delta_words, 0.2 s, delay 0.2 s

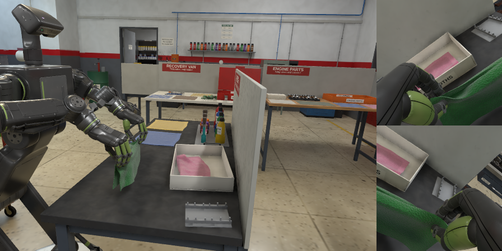R -213 334 777, 14 99 8, 99 -14 -7, 1, tips 18 45 122, 21 62 126, 3 60 126, -12 53 122, -27 55 109. L -201 333 985, 14 98 -10, -99 15 7, 3, tips 17 -43 122, 20 -62 125, 3 -61 125, -13 -55 122, -27 -57 109. Base. Camera 481, 1 25 97, 100 -4 0

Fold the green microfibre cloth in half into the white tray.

R right 51 up 18 away 21 tipnear 1 ccw 1 tipright 4 close 1t501521490i499480492m501491496r500501500l500500500 L right 48 up 17 away 22 ccw 1 tipright 4 close 3t502478489i500516494m501509496r500500500l500500500 B500500500
